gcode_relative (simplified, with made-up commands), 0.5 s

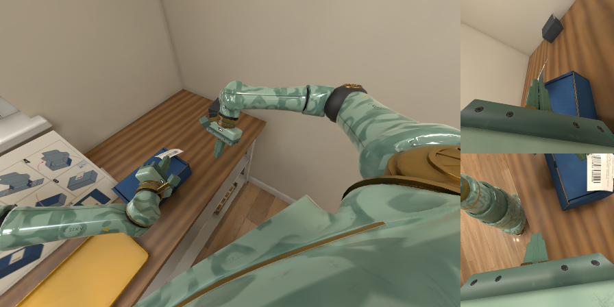R 433 -160 957, -14 40 -91, 94 34 1, 0. L 492 10 962, 85 -46 -27, -36 -13 -92, 0. Base. Camera 117 -34 1407, 52 -30 -80, -49 -87 0

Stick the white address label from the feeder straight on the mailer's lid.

M100 (base) -18.8 30.6 4.5
